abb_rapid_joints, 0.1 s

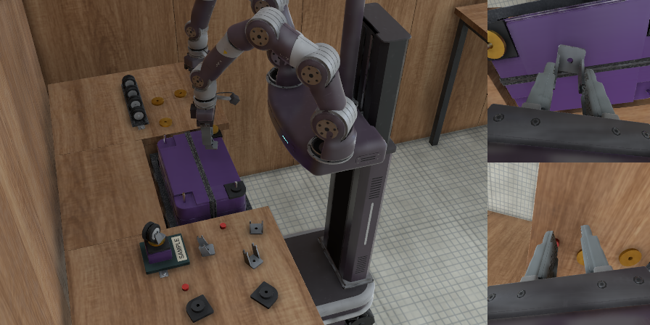R joints 44 23 22 113 1 22 18, 302 -417 80, 0 0 -100, 89 46 0, 34. L joints -42 21 30 91 0 38 23, 356 -74 114, 0 1 -100, 32 95 1, 37. Torso joints 704. Base. Camera 643 1355 1273, -20 -72 -66, -96 28 -1
T_ROB_R: MoveAbsJ [43.5,23.1,21.6,113.5,0.8,21.7,18.4], vmax, fine, tool0;
T_ROB_R: g_MoveTo 33.6;
T_ROB_L: MoveAbsJ [-41.8,20.8,30.3,91.0,-0.5,38.1,23.2], vmax, fine, tool0;
T_ROB_L: g_MoveTo 37.2;
Set_torso [704.3];
Set_base [0.0,0.0,0.0];

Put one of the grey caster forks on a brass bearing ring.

T_ROB_R: MoveAbsJ [49.7,28.6,19.7,106.1,-0.4,25.3,21.3], vmax, fine, tool0;
T_ROB_L: MoveAbsJ [-47.6,26.2,27.8,84.6,0.2,41.3,39.5], vmax, fine, tool0;
T_ROB_L: g_MoveTo 27.2;
